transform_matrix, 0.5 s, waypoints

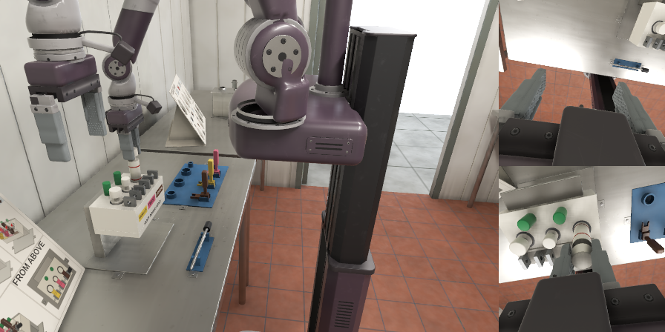R 430 -17 263, -1 -1 -100, 0 -100 1, 27. L 350 300 427, 0 -1 -100, 0 -100 1, 94. Base. Camera 30 756 624, 10 -89 -44, -99 -12 2
right matrix: 1.000 -0.003 -0.011 0.430 -0.004 -1.000 -0.014 -0.017 -0.011 0.014 -1.000 0.263; gripper: 0.027
left matrix: 1.000 -0.001 -0.002 0.350 -0.001 -1.000 -0.007 0.300 -0.002 0.007 -1.000 0.427; gripper: 0.094
base: 0.000 0.000 0.000

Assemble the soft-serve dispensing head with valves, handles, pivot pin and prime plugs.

right matrix: 1.000 0.000 -0.001 0.430 0.000 -1.000 0.001 -0.017 -0.001 -0.001 -1.000 0.213; gripper: 0.000
left matrix: 1.000 0.000 -0.001 0.349 0.000 -1.000 0.001 0.300 -0.001 -0.001 -1.000 0.427
base: 0.001 0.000 0.000
